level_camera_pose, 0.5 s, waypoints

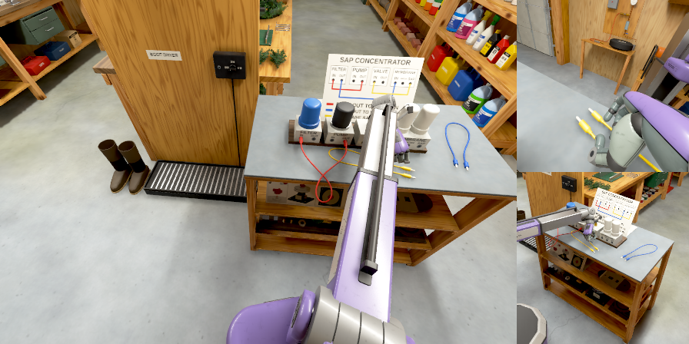R 567 672 643, 42 91 2, 3 0 -100, 11, tips 18 27 104, 18 69 106, 6 36 87, -9 31 78, -18 32 70. Base. Camera 1583, 0 76 65, 100 0 0
R642668411542591502503500400011t500500500i500500500m500500500r500500500l500500500 B500500500

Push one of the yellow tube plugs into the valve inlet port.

R646672410542591497492500400011i500499500r500500499
